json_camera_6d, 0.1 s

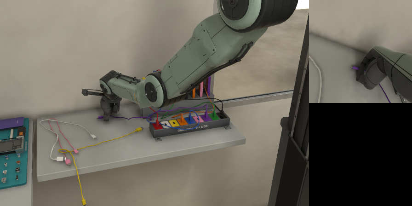R -202 67 1506, -12 88 47, -1 -47 88, 0, tips 22 50 127, 26 60 129, 8 52 86, -13 48 77. Camera 1612, -1 -88 -47
{"arm": {"position": [-0.202, 0.067, 1.506], "rotation": [-0.993, -0.099, -0.061, -0.007, -0.470, 0.883], "gripper": 0.000, "thumb": [0.022, 0.050, 0.127], "index": [0.026, 0.060, 0.129], "middle": [0.008, 0.052, 0.086], "ring": [-0.013, 0.048, 0.077]}}

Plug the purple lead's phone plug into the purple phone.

{"arm": {"position": [-0.202, 0.068, 1.507], "rotation": [-0.993, -0.098, -0.061, -0.008, -0.469, 0.883], "gripper": 0.000, "thumb": [0.028, 0.076, 0.108], "index": [0.032, 0.036, 0.109], "middle": [0.008, 0.052, 0.082], "ring": [-0.013, 0.048, 0.073]}}
